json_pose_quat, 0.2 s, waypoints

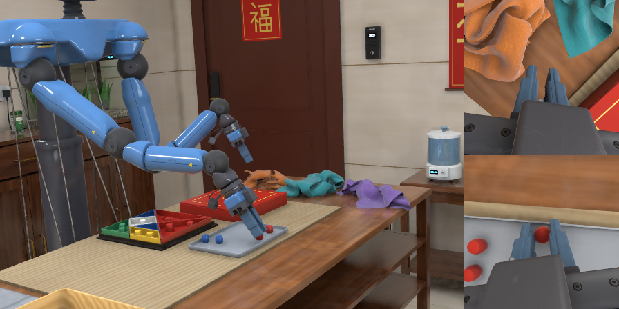R 795 -85 870, 51 13 -85, 24 -97 0, 22. L 414 454 952, 35 26 -90, 55 -83 -2, 13. Base. Camera 1698 -1468 1386, -57 80 -18, 82 57 -6
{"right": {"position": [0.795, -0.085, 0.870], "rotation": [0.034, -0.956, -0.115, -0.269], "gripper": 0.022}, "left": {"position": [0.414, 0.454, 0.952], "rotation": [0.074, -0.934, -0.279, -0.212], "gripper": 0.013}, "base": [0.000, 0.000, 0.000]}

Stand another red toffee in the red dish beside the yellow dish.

{"right": {"position": [0.778, -0.090, 0.895], "rotation": [0.034, -0.956, -0.115, -0.268], "gripper": 0.000}, "left": {"position": [0.413, 0.454, 0.953]}, "base": [0.000, 0.000, 0.001]}
